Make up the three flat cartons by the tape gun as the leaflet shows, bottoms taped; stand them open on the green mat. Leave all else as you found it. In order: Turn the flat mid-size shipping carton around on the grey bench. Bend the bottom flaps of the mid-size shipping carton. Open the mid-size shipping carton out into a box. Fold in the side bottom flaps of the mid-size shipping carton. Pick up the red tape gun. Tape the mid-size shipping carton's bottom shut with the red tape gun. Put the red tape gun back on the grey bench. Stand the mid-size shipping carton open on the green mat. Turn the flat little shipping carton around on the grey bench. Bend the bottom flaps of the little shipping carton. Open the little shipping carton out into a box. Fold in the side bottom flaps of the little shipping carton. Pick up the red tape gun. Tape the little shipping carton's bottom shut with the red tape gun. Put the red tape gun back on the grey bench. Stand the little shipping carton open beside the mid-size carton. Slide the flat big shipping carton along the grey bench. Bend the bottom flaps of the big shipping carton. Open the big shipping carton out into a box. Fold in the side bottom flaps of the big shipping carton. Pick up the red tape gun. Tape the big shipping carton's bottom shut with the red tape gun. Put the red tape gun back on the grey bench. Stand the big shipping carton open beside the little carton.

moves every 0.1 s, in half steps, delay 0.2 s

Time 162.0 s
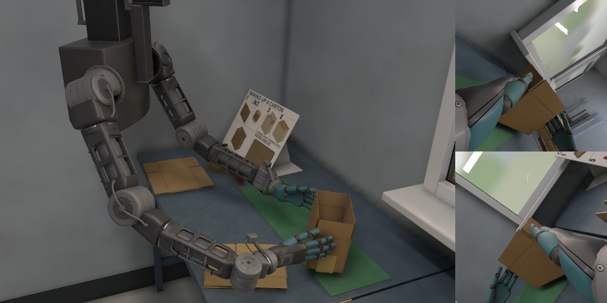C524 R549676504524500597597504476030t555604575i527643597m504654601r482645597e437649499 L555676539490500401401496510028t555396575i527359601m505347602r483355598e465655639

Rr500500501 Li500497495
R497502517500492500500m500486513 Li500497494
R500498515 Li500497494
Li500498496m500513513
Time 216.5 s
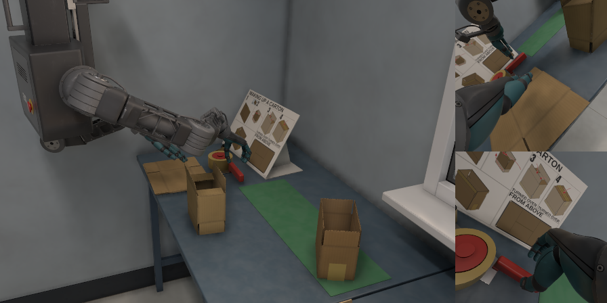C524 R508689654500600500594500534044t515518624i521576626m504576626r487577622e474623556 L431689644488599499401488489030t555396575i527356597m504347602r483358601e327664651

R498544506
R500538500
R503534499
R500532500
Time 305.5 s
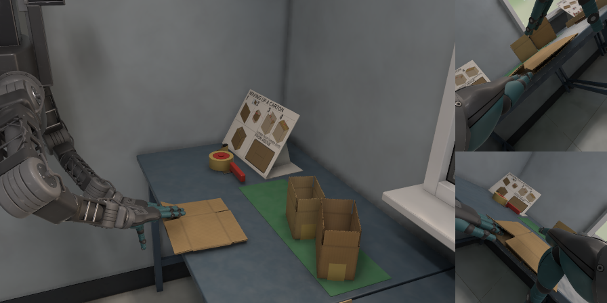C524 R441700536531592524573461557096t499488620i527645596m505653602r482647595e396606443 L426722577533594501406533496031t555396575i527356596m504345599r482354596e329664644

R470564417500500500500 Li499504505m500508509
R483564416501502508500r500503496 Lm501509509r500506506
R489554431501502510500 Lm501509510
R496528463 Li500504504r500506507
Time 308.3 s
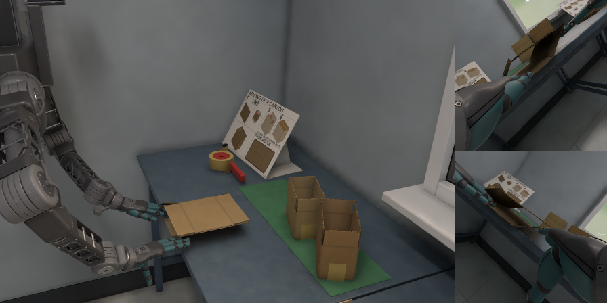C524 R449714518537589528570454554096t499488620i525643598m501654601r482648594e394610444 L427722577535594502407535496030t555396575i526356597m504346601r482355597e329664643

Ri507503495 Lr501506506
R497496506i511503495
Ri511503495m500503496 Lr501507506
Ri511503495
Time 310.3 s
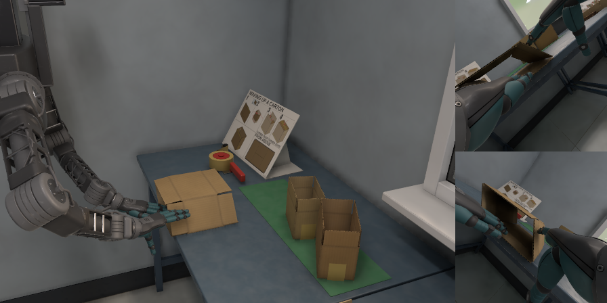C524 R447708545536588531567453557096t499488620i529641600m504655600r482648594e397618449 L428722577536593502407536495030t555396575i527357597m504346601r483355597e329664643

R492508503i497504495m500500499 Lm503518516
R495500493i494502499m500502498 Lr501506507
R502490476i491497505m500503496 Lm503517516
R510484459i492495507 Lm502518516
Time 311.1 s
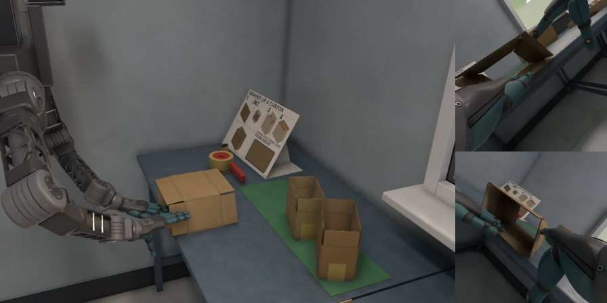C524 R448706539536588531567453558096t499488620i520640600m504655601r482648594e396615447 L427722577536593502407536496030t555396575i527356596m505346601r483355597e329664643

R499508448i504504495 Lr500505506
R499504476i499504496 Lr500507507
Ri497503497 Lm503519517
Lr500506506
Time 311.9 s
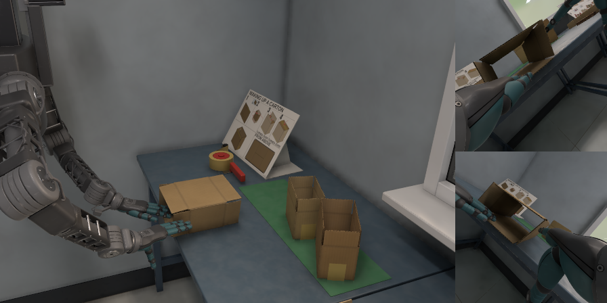C524 R450707527535588531567453558096t499488620i527644596m504655600r482648594e395608443 L427722577536593501407536496030t555396575i527357597m504346601r482355597e329664643

Ri500498502
R494502499 Lr501506506
hold
hold
R462502480
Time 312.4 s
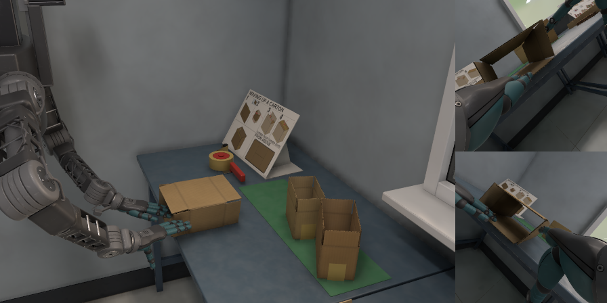C524 R449707527535588531567453558096t499488620i527644597m504655600r482648594e395608443 L428722577536593501407536496029t555396575i527357597m504347602r482356598e329664643

R429502467
R418502475
R429502505
R442500540
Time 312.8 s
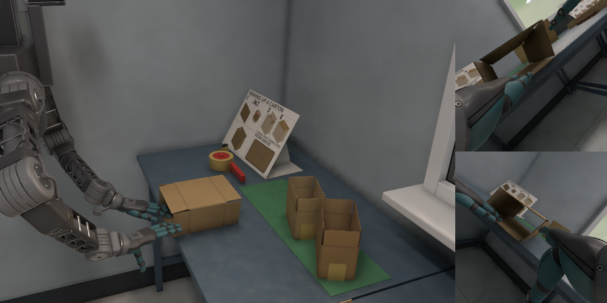C524 R440707523535588531567453558096t499488621i527644597m504655600r482648594e393605442 L428722577536593501407536496029t555396575i527357597m504347602r482356598e329664643

R453500565 Li500504504
R472498578 Lr500505506
R486498575e508544521
R504494559 Li500504505
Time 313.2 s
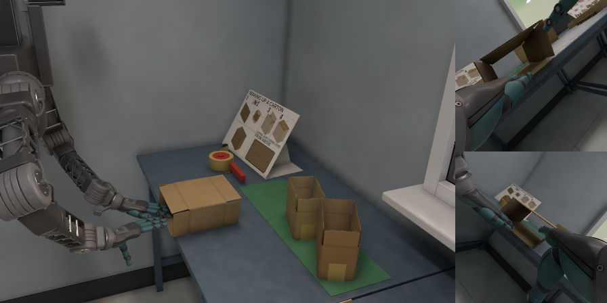C524 R430707533536588531567453558096t499488621i527644597m504655600r482648594e392608442 L428722577536593501407536496029t555396575i527357597m504347602r482356598e329664643

R518488542
R518482522 Lr500505505
R511474509 Lm503520518
R504468500
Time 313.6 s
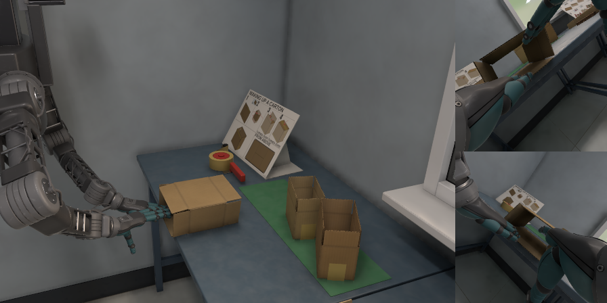C524 R432705544536588531567453558096t499488621i527644597m504655600r482648594e393615446 L427722577536593501407536496030t555396575i527356597m504346601r482355598e329664643

R500466498 Lr500505506
R498472498m500503496r500502497 L486528499i499504504
R498482498m500504494r499504495 L486524497r500506506
R492504497 L489514493500496516500r500506506
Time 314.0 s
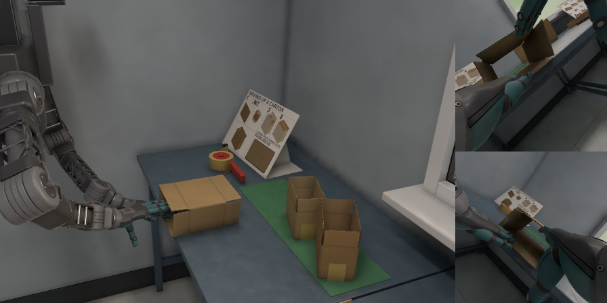C524 R433699545535588531567453558096t499488621i527644597m504655601r482646596e394612445 L427722577536593501407536496030t555396575i527356597m504346601r482355597e329664643

R484522494m500504494r499504495 L491500489498490516500i500504504
R471530487m500504494r499503494 L493480487498492516500r500504504
R462526482m500503496r499503495 L493466489499496514500i500500501m503519515r500502502
R471518487m500501499r500502497 L495476493i500497497m502516512r500497497
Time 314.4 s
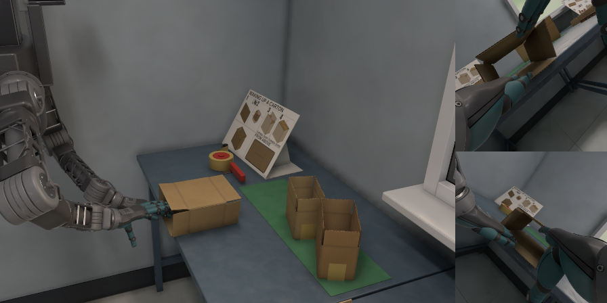C524 R432700544535588531567453558096t499488621i527644597m504657598r482649592e394611444 L427720576534594503406534491026t555396575i526360600m505351607r482359602e329664641

Rm500499501r500500499 Li500497497m500509506r500496495
Rm500498503r501499502 L498502500i500498497m499505503r500496496
R500500500m500497503 Lm499501500
Rm500497504 Lm499500499
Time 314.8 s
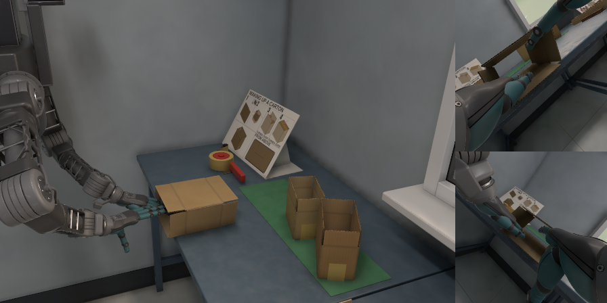C524 R427703542536588531567453558096t499488621i527644597m504657598r482649593e392613444 L427715575530595503405530490021t555396575i526357598m507363617r482357599e329664640

Rr500498502 Lm498497498
R502500500 Lm498497498
R504500500r500497503 Lm498496497
Rm500500499 Lm499495496
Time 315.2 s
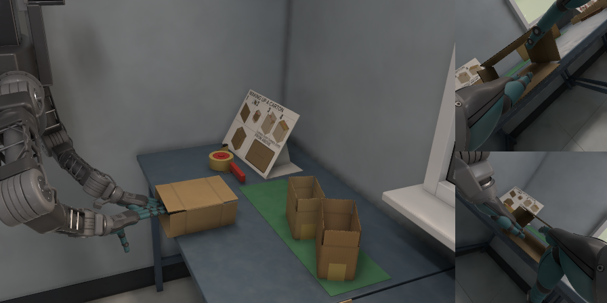C524 R427703542535588531567453558096t499488621i527644597m504654602r482647595e392612444 L427715575529596503405529490022t555396575i527357597m506361615r482355598e330664640

Lm499491492
Rm500500499 Lm500490491
Rm500500501 Lm500493492
Rm500500501
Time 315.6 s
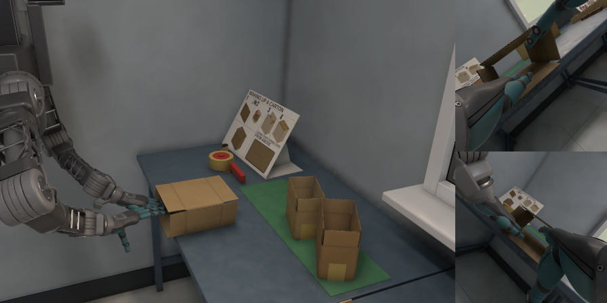C524 R427703542535588531567453558096t499488620i527644597m504654601r482645597e392612444 L427716575529596503405529490027t555396575i527357597m504352608r482355598e330664640

hold
Rm500501498 Lm500499499
Rm500503496 Lm500499500
hold
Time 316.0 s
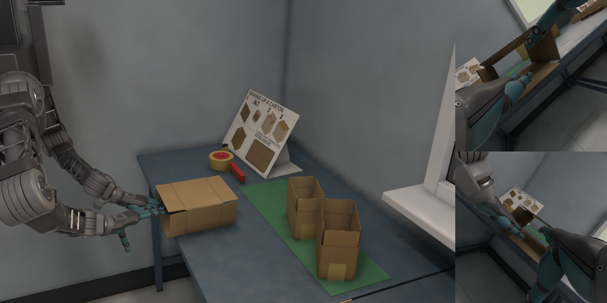C524 R427703542535588531567453558096t499488620i527644597m504653603r482645597e392612444 L427716575529596503405529490029t555396575i527357597m504347602r482355598e330664640

hold
hold
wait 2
R501506470 L471492489e487502505
R500510442 L444484478e472504503
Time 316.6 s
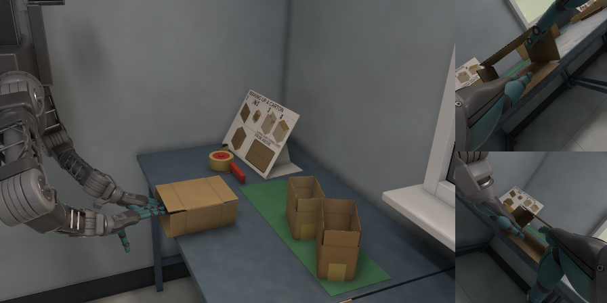C524 R427703542535588531567453558096t499488620i527644597m504655600r482645597e392612444 L427716575529596503405529490030t555396575i527357597m504346602r482355598e330664640

R495514431498500500500 L433482469498500500500e464504500
R494514439494504499500 L443486470492500499500
R491512455480514498500 L458488480476500500500
R483512466466522496500 L472490483460500502500
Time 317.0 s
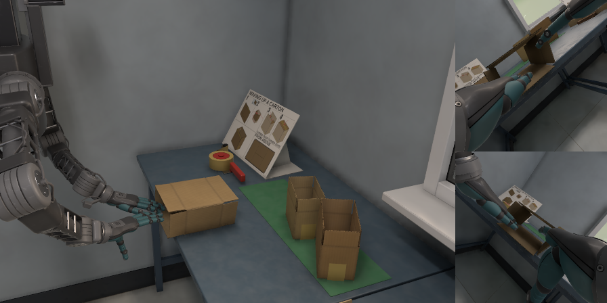C524 R427705532535588530567453558096t499488621i527644597m504655600r482645597e392607442 L417713571529596502405529490030t555396575i527357597m504346602r482355598e325665640

R475516471458528496500 L483494486449500503500
R473516473458530496500 L491494485447500503500
R470516475458530496500 L495496485447498503500e481492528
R472514477458530496500 L493494485447498503500
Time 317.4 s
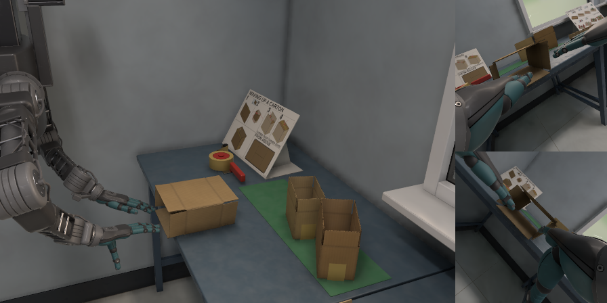C524 R424708523540591506574463556096t499488621i527644597m504655600r482645597e391608442 L410711565528593478405525483030t555396575i527357597m504346602r482355598e317664644

R474512477458532496500 L491494485447500503500
R478510476460534498500e493564531 L490496485447500503500
R482508476465534504500 L487496487448498501500
R490502477469534509500 L483494486448496501500
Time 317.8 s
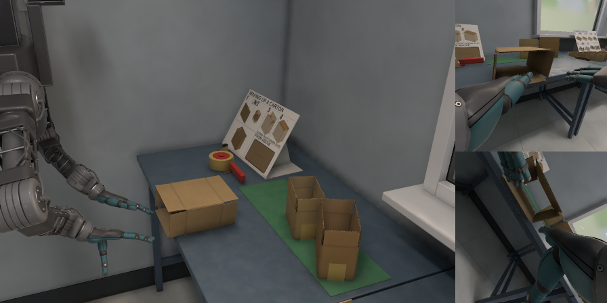C524 R418711516540587470585477547096t499488621i527644597m504655600r482645597e388619445 L409709561526579444404514475030t555396575i527357597m504346602r482355598e313663649

R497496476472538513500 L477492486448496501500
R502490478476540516500 L473490485450496499500
R514482481482540522500 L469490489452496497500
R526474485489540527500 L463488492454494497500
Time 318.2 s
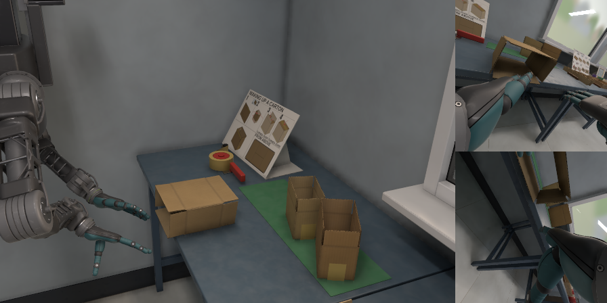C524 R415711510523579442596492527096t499488621i527644597m504655600r482645597e387629451 L405707557527552419405502470030t555396575i526357597m504346602r482355598e303662647

R537464490501536532500 L458486496462492496500
R545458495512532535500 L458484500469490493500
R554452500518530538500 L457482504477490492500
R558448504522528538500 L459482506483490492500
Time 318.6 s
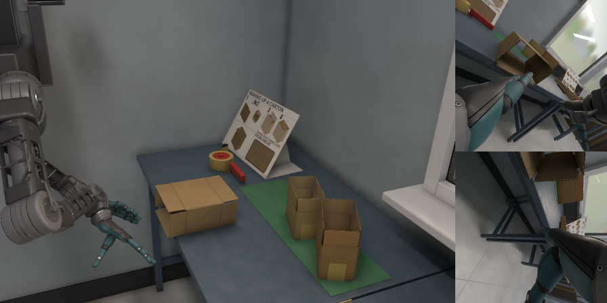C524 R418706506490575435599513499096t499488621i527644597m504655600r482645597e390631454 L398703555531524408406494467030t555396575i526357597m504346602r482355598e288658633

R561448512531522535500 L463482512489488491500e453466451
R563448513537516532500 L464484514491488491500e459466453
R563448513541514528500 L469482513495490493500
R565450517543514527500 L474482515497490494500
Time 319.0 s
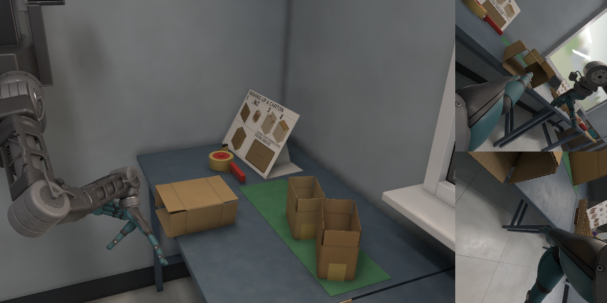C524 R429696507458577453590540485096t499488621i527644597m504655600r482645597e396623451 L389699556539509408408495460030t555396575i526357597m504346602r482355598e277651621

R564454521543514527500 L480484518499490494500
R560456520543514527500 L482486518501492494500
R556462522544512523500 L490486519503492494500
R554466524547512517500 L496484522502492496500
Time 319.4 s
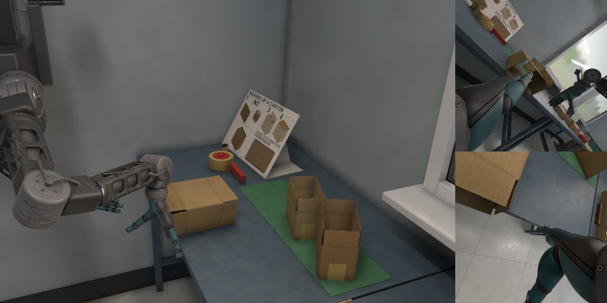C524 R442685512439577481579561493096t499488621i527644597m504655600r482645597e400616449 L383695560546504411411498454030t555396575i526357597m504346602r482355598e270645615

R548470523549514511500 L504484523500492498500
R542474524550514507500 L510486523500494500500
R536482524550514505500 L518488522500494500500
R530488525550516503500 L524490525502494502500
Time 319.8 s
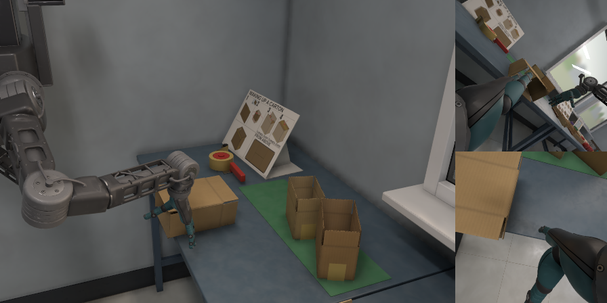C524 R453677518428569513570571509096t499488621i527644597m504655600r482645597e401617451 L382692564551504414414501449030t555396575i526357597m504346602r482355598e267642614

R522494524550518501500 L534490524499494506500
R514500524548518501500 L540490524497494508500
R504510523549518497500 L550490525497496510500
R498516522547520493500 L556492524497496512500
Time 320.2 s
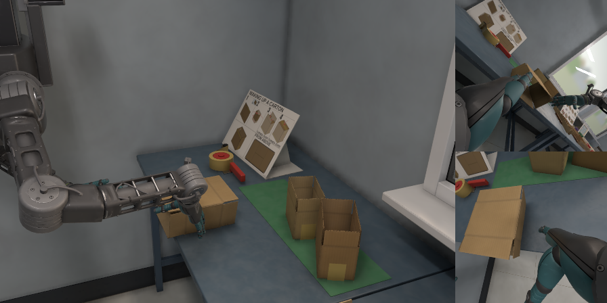C524 R459674524430556544570566527096t499488621i527644597m504655600r482645597e398621451 L388689569555506417416500445030t555396575i526357597m504346602r482355598e267643615

R488522523543524488500 L564492525495496514500
R482526522542526484500 L568494523492496515500
R474532521542528482500 L574494524492496517500
R468536521542528482500 L580496524492494517500
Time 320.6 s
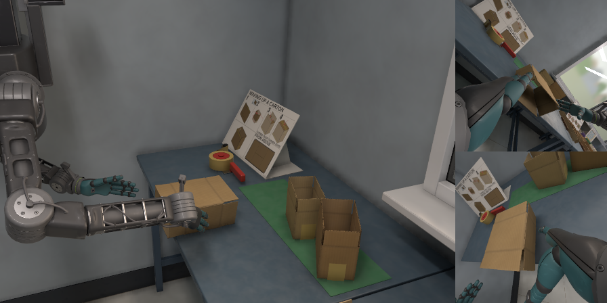C524 R460676530441540570578551537096t499488621i527644597m504655600r482645597e388630452 L400688574557508418419491442030t555396575i526357597m504346602r482355598e273648620

R464542520540528482500 L584496523490494519500
R462544518540528482500 L586496521490494521500
R458546520540528482500 L588496521490494521500e589534551
R458546522538526484500 L584498521490494519500e588528543
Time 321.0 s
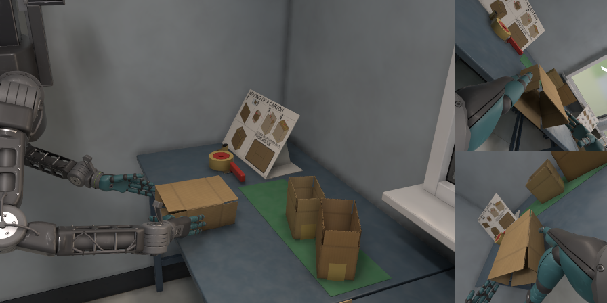C524 R454683534461523589590529531096t499488621i527644597m504655600r482645597e368643459 L417687579559509420423477441030t555396575i526357597m504346602r482355598e286657630

R472530515525516491500 L553500514495496512500e556516526
L520500504497500506500e519504508
hold
hold
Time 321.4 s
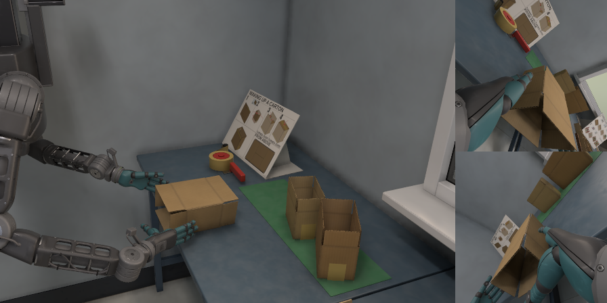C524 R447691538480502598597512520096t499488621i527644597m504655600r482645597e351655476 L433686584561512421429463440030t555396575i526357597m504346602r482355598e303663638

hold
hold
hold
L502498498
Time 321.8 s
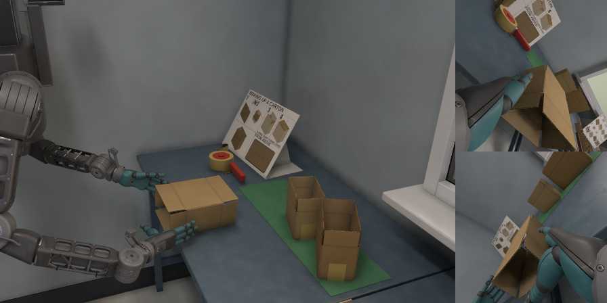C524 R447691538480502598597512520096t499488621i527644597m504655600r482645597e352655476 L433686584560512421429462440030t555396575i526357597m504346602r482355598e303663638

R502498500 L504498498
hold
hold
hold
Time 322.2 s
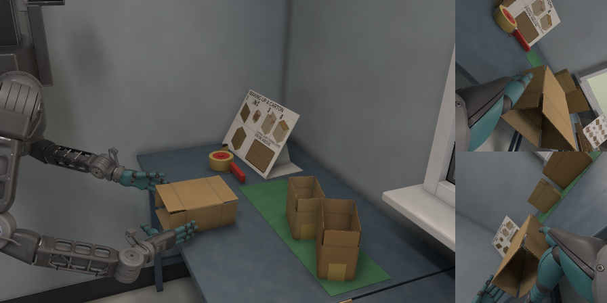C524 R447690538479502598597512520096t499488621i527644597m504655600r482645597e352655476 L433686583560512421429462440030t555396575i526357597m504346602r482355598e303663638

R498500502 L500500498
R492500517 L504498482500500496500
R487500533e492502503 L507496467501498494500
R485500533 L508496465
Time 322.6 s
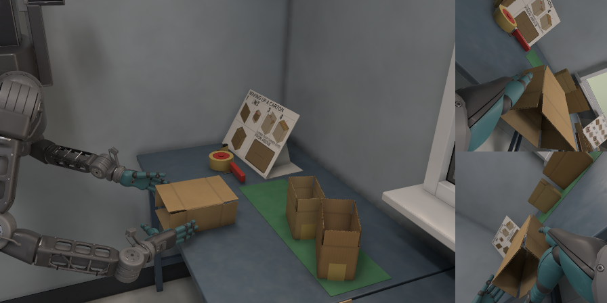C524 R447690538480502598597512520096t499488621i527644597m504655600r482645597e352655476 L434686583560512421429463440030t555396575i526357597m504346602r482355598e303663638

R489500525 L507498473
R492500521 L508498481
R492500517 L508498485r500500499
R493500509i498497504m500502496 L503500488500502500500m500501500
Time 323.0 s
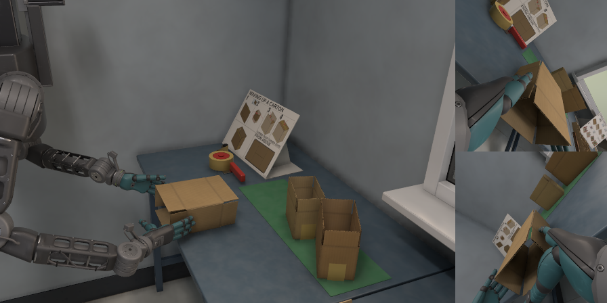C524 R444690545480502598597512520096t499488621i527645595m504655600r482645597e350655477 L435686576561511422429465439030t555396575i526357597m504346601r482354596e304664630

R495502506i497495507m500504494 L501500492m500502502r500502503
Ri497493508 Lm500504504r500502503
Ri496492509m499504494 Lm500502503r500504505
Ri496495505m499500500r500500501 Lr500505505
